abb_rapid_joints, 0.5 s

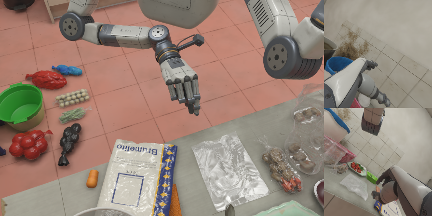R joints 32 17 -92 118 -46 -56 76, 325 169 869, 55 50 -68, 50 46 74, 12, tips 15 28 124, 15 65 125, 6 44 74, -10 40 66, -21 39 59. L joints 69 31 31 115 -12 -90 52, 378 548 1317, 94 30 -17, 25 -93 -27, 96, tips 15 12 123, 21 -106 124, 4 -106 125, -13 -107 122, -28 -104 102. Torso joints 527. Camera 757 275 1459, -55 -24 -80, -40 92 0
T_ROB_R: MoveAbsJ [32.0,17.1,-91.9,117.9,-45.9,-56.3,76.2], vmax, fine, tool0;
T_ROB_R: g_MoveTo 11.6;
T_ROB_R: Set_thumb [15.3,27.8,124.3];
T_ROB_R: Set_index [15.2,65.1,125.4];
T_ROB_R: Set_middle [5.8,43.8,73.8];
T_ROB_R: Set_ring [-9.7,40.1,65.8];
T_ROB_R: Set_little [-21.0,38.9,59.5];
T_ROB_L: MoveAbsJ [68.5,31.5,31.3,114.9,-12.1,-90.0,52.1], vmax, fine, tool0;
T_ROB_L: g_MoveTo 96.0;
T_ROB_L: Set_thumb [15.0,12.0,123.1];
T_ROB_L: Set_index [21.1,-105.6,124.2];
T_ROB_L: Set_middle [4.0,-106.2,125.3];
T_ROB_L: Set_ring [-12.6,-106.9,121.5];
T_ROB_L: Set_little [-28.2,-104.4,102.2];
Set_torso [527.4];

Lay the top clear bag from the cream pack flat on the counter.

T_ROB_R: MoveAbsJ [36.1,22.2,-89.8,122.5,-40.0,-53.3,75.0], vmax, fine, tool0;
T_ROB_R: g_MoveTo 11.8;
T_ROB_R: Set_thumb [15.3,27.8,124.4];
T_ROB_R: Set_index [14.9,65.3,125.4];
T_ROB_R: Set_middle [5.7,43.7,73.8];
T_ROB_R: Set_ring [-9.8,40.1,65.5];
T_ROB_R: Set_little [-20.7,38.8,59.5];
T_ROB_L: MoveAbsJ [68.7,31.5,31.3,114.8,-12.2,-90.0,52.2], vmax, fine, tool0;
